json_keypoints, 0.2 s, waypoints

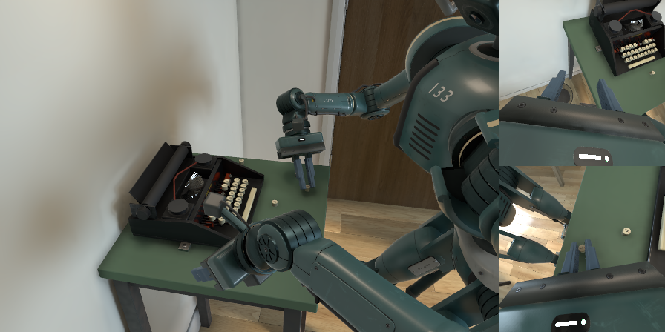R 330 -93 831, -29 63 -73, 91 42 0, 13. L 444 282 944, 60 -36 -71, -52 -85 -1, 60. Base. Camera 282 700 1444, 19 -79 -58, -98 -22 -3
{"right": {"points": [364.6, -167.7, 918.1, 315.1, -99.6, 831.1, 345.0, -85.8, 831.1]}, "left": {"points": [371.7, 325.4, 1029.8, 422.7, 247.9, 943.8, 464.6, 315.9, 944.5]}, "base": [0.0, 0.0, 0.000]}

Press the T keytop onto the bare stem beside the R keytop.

{"right": {"points": [392.7, -151.5, 940.3, 355.1, -77.1, 853.3, 373.9, -70.3, 853.4]}, "left": {"points": [371.7, 325.6, 1029.6, 422.6, 248.1, 943.6, 464.6, 316.1, 944.3]}, "base": [0.1, -0.2, 0.000]}
